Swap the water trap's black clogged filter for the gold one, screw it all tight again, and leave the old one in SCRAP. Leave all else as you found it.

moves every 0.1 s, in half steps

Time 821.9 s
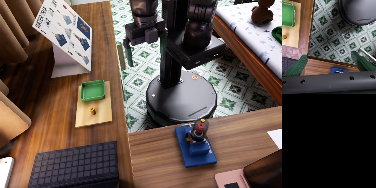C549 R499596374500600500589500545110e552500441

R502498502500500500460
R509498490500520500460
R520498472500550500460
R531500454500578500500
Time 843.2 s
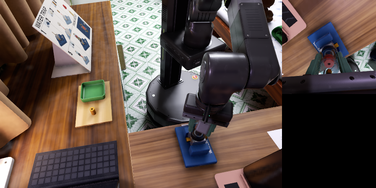C549 R536622319500600500406500534040e561524399

R503498504500502500512
hold
hold
hold
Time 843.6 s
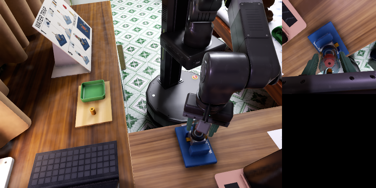C549 R536622319500600500406500535052e561524399

R501498504500508500500
R500498502500546500500
R500498502500588500500
R500498502500608500500
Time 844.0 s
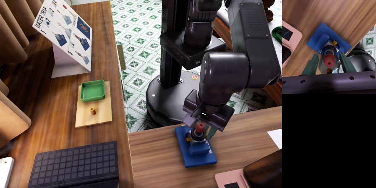C549 R536622319500600500430500572052e561524399

R501498504500610500500
R500498502500610500500
R500498502500610500500
R500498502500610500500
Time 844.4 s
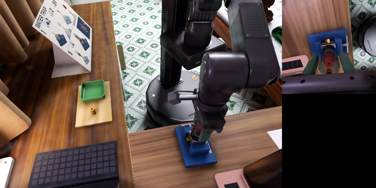C549 R536622319500600500506500600052e561524399

R501498504500610502500
R500498502500612502500
R502498502500612500500
R502498502500610500500
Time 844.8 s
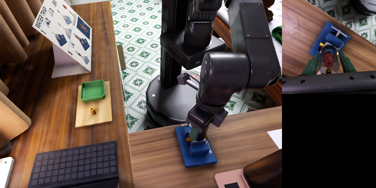C549 R536622319500600500578500562052e561524399

R500498502500610500500
R500498502500610500500
R501498504500610500500
R501498504500610500500
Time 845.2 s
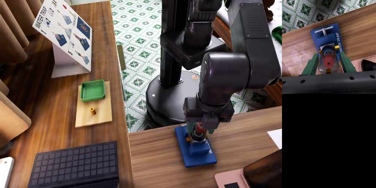C549 R536622319500600500600500495052e561524399

R500498502500612500500
R500498502500612500500
R502498502500610500500
R500498502498610500500
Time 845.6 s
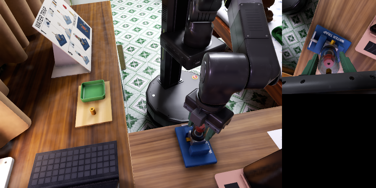C549 R536622319500600500554500416052e561524399

R500498502498610502500
R501496504500610500500
R502496502500604500500
R500498502500564500500
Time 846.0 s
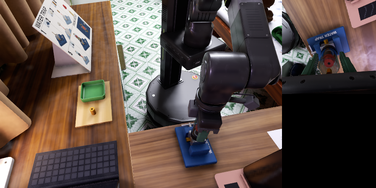C549 R536622319500600500481500402052e561524399

R500500502500522500500
hold
R500498502500500500460
R503498504500500500460
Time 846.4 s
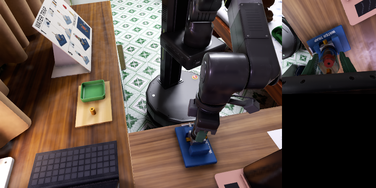C549 R536622319500600501477501403052e561524399

R503498504500500500460
R500496502498500500460
R500496502500492500490
R500496502500456500490
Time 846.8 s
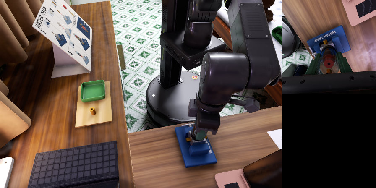C549 R536622319500600501479501402040e561524399

R500496502498418500490
R500496502500398500500
R500496502500396500500
R500496502500396500500
